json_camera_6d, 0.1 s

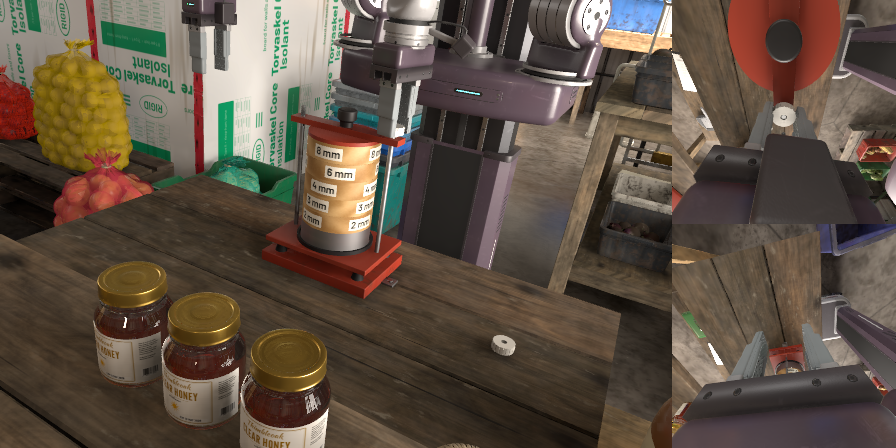R -239 -303 1023, -9 90 43, 51 -33 79, 50. L 91 -151 832, -9 90 43, 65 -27 71, 31. Base. Camera 1241, 9 -90 -42
{"right": {"position": [-0.239, -0.303, 1.023], "rotation": [-0.855, -0.288, 0.432, 0.512, -0.328, 0.794], "gripper": 0.050}, "left": {"position": [0.091, -0.151, 0.832], "rotation": [-0.753, -0.340, 0.564, 0.653, -0.274, 0.706], "gripper": 0.031}, "base": [0.000, 0.000, 0.000]}

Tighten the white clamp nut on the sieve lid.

{"right": {"position": [-0.239, -0.302, 1.023], "rotation": [-0.855, -0.288, 0.432, 0.512, -0.328, 0.794], "gripper": 0.050}, "left": {"position": [0.089, -0.152, 0.831], "rotation": [-0.342, -0.435, 0.833, 0.935, -0.073, 0.346], "gripper": 0.001}, "base": [0.000, 0.000, 0.000]}
